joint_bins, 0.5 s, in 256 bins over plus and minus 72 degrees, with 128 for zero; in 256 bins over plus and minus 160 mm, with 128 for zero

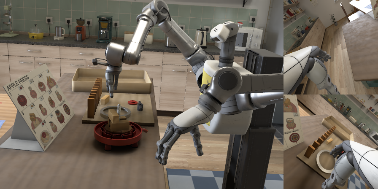R joints 136 29 -116 103 125 -89 161, 568 -59 183, 0 0 -100, 6 -100 0, 89, tips 10 -1 134, 25 104 135, 7 103 136, -11 104 131. L joints 75 146 -74 138 94 -51 38, 342 576 211, 0 0 -100, -94 -34 0, 104, tips 9 10 133, 25 -112 135, 6 -113 135, -11 -113 131. Torso joints 575. Camera 508 1340 625, -6 -95 -31, -100 5 6

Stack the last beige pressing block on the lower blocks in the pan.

122 147 115 138 118 132 131 218 128 128 128 128 128 128 128 128 128 128 128 128 128 128 128 128 128 128 128 255 128 128 128 128 128 128 128 128 128 128 128 128 128
